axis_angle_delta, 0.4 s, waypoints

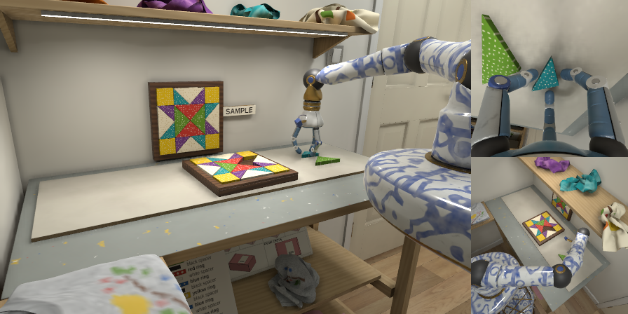R 615 -78 29, 0 0 -100, 99 -12 0, 42, tips 0 -29 146, 25 15 147, -25 15 147. Base. Camera -238 679 339, 84 -45 -29, -47 -88 2

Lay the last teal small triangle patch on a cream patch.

position: 0.0 0.1 -0.2; rotation: 0.11 -0.99 0.05 0.1; gripper: 3.2; thumb: 0.0 0.4 -0.1; index: -0.6 -0.3 -0.2; middle: 0.6 -0.3 -0.2
base: 0.0 0.0 0.0
